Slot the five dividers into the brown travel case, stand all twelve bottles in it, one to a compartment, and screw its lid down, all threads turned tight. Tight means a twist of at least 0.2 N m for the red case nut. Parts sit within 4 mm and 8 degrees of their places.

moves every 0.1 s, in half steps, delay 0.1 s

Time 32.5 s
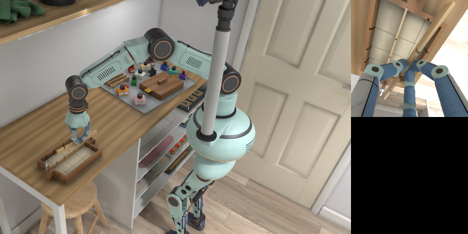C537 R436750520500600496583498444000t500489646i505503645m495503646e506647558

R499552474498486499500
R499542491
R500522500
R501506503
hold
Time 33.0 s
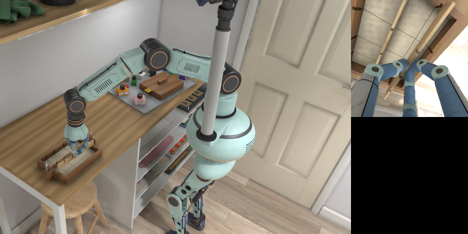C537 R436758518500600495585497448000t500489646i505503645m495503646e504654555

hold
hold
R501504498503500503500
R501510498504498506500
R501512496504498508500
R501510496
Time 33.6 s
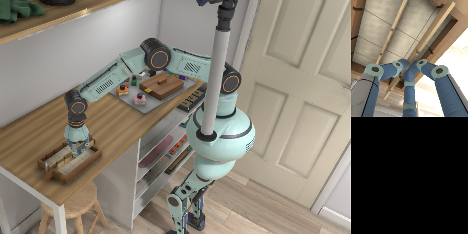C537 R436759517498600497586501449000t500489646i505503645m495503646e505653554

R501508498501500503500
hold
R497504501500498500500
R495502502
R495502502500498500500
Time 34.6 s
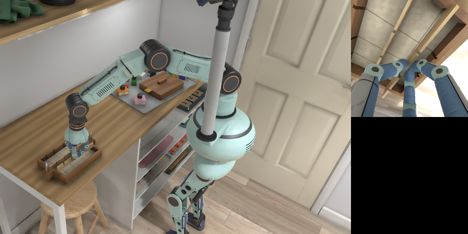C537 R435762518496600498587502450000t500489646i505504645m495503646e504655554

R502504501502502501500
R503502499503500499500
R503502497
R503502497503500499500
hold
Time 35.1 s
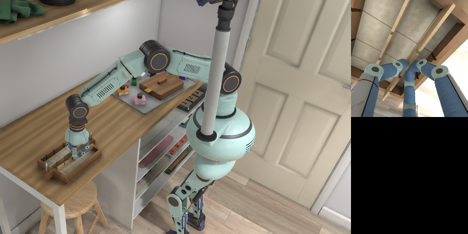C537 R436762518496600499586503449000t500489646i505503645m495503645e504655553

R503500497501500498500
R501500498501500498500
R500500500503500499500
R498500499
R497500501
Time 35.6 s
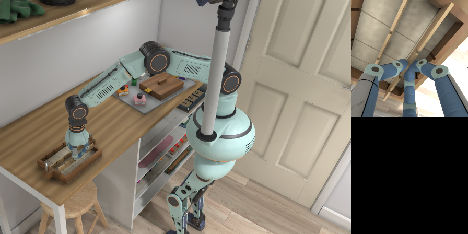C537 R436763517497600501586503449000t500489646i505503645m495503645e504656553

R497500501
hold
hold
hold
R498504499
R498508499
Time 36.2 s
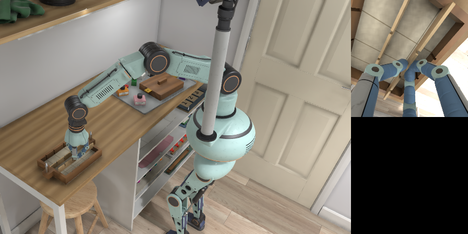C537 R435763517497600501586503449000t500489646i505504645m495503646e504657553

R500510500m518489487
R500512500
R500512500
R500512500
R500510500
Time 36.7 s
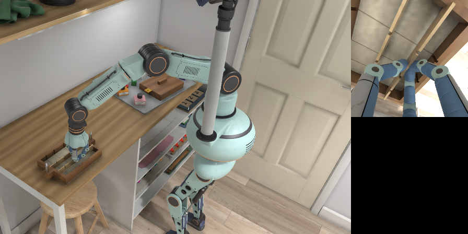C537 R436766517497600501586503449000t500489646i505504645m495503646e503659552

R497510501
R497510501
R500506500t500509495i490494493m510494493
Rt500501500i499499500m501499500
Rt500498500i502501500m498501500
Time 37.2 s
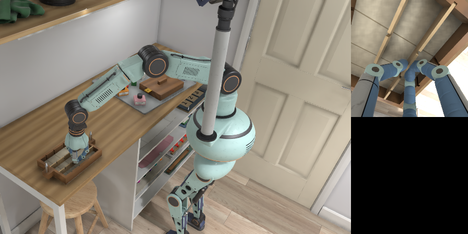C537 R435767517497600501586503449001t500489647i506504646m494504646e503660552

Rt500496500i503501500m497501500
Rt500496499i503501499m497501499
Rt500497500
Rt500501500
R499490502t500501500
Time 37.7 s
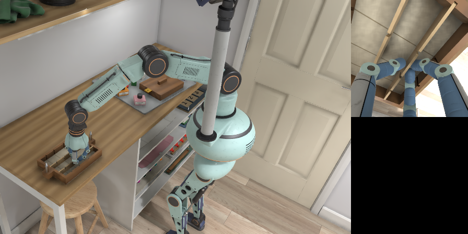C537 R435768517497600501586503449009t500484647i509506645m491506646e503660552

R499470502500502500500
R500446511500506500500t500498500i504502501m496502501
R503424527500514500500m495502501
R505420551500526500500i504502501
R507436577498540499500
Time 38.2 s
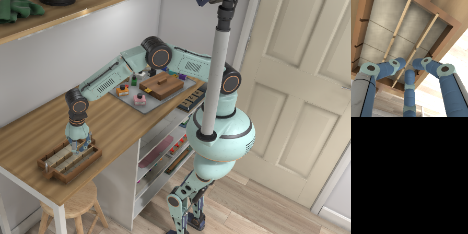C537 R436752523497600501580503440015t500484646i513508646m487508646e506648557

R508458603498554499500
R510480621498564499500i501500500
R510494632498570499500
R511498636499572497500
R511500636499572497500
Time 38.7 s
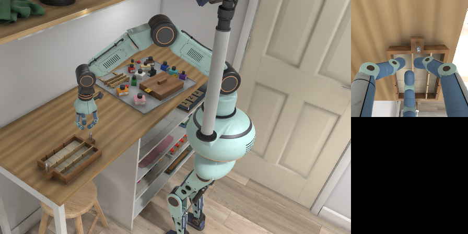C537 R438746556497600500532501405017t500483646i514508646m486508647e509634575

R511500636500572500500
R512500635500570500500
R512500635501570498500
R512500635501570498500
R512500635500572500500
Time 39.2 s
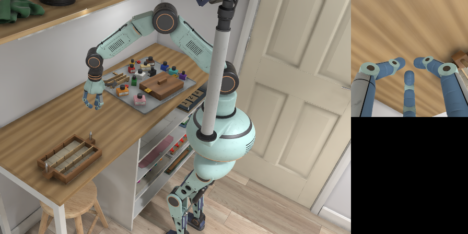C537 R442746594498600500464500407017t500483646i514508646m486508647e511630594

R512500635500572500500
R511500636500572500500
R511500636500572500500
R512498633500570500500
R512500635500570500500
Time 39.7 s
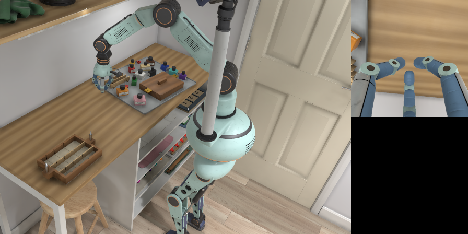C537 R445746631499600500413499451017t500483646i514508646m486508647e513632612

R512500635500570500500
R512500635501572498500
R512500635501572498500
R511502630500568500500
R512502628502566501500
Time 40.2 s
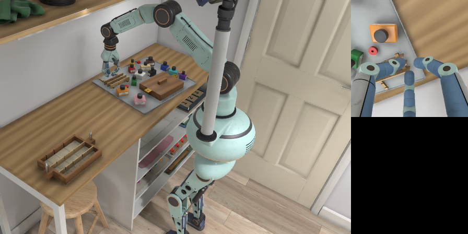C537 R448746668500600499401500516017t500483646i514508646m486508647e514642630

R510508615502560501500
R509518595500552500500
R506532575500540500500
R504548559502532501500
R504556542502522501500
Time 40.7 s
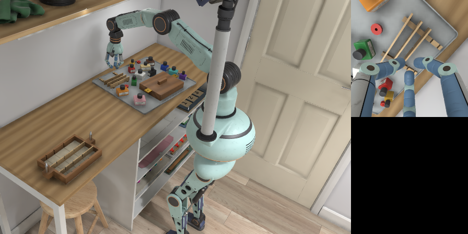C537 R450753693500600499419500558017t500483646i514508646m486508647e514659644

R502552522502510501500
R500536506502504501500
R500516500
hold
R500500500
